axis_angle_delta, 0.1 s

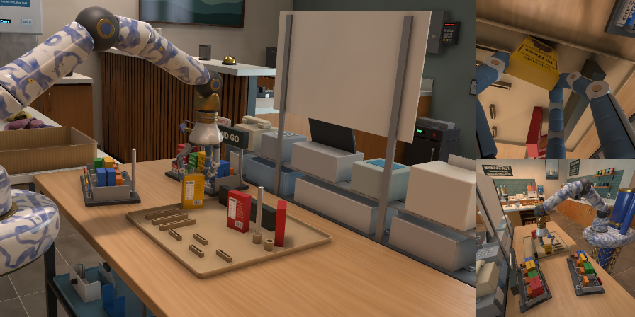R 632 46 99, 0 0 -100, 97 -26 0, 38, tips 0 -65 146, 8 4 147, -7 5 147. Base. Camera -60 -1055 491, 57 78 -25, 81 -58 5

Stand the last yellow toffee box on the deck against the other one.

position: 0.0 0.0 0.0; gripper: 2.4; thumb: 0.0 0.7 0.4; index: -0.7 -1.0 -0.5; middle: 0.4 -0.9 -0.4
